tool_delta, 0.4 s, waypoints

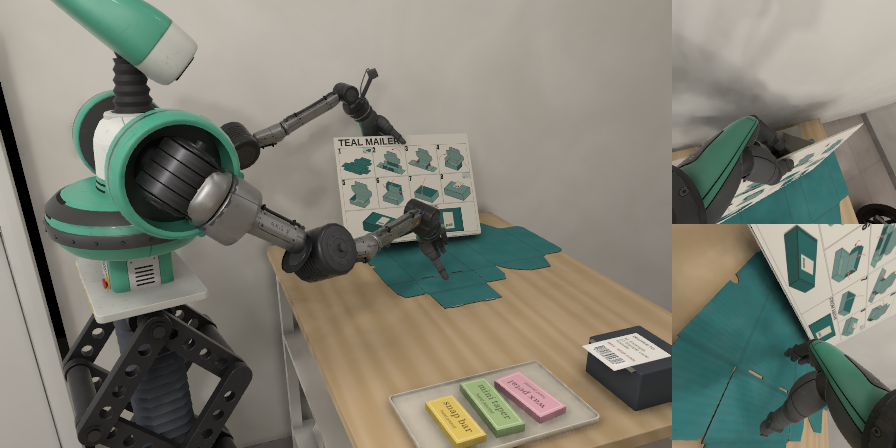R 229 591 1265, 41 91 5, -7 -3 100, 96, tips 15 -12 123, 21 106 124, 4 106 126, -13 107 121, -28 104 102. L 169 333 1556, 80 55 -22, 11 -51 -85, 0, tips 15 -39 124, 19 -51 125, 5 -51 123, -13 -49 121, -27 -50 110. Base. Camera 624, -2 35 94, 100 5 0

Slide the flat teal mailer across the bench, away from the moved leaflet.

R508498517500500500499t500500501i500499500m500500500r500500500l500500500 L505510495500500500500t503471486i500515493m500505497r501504498l500500500 B500500500
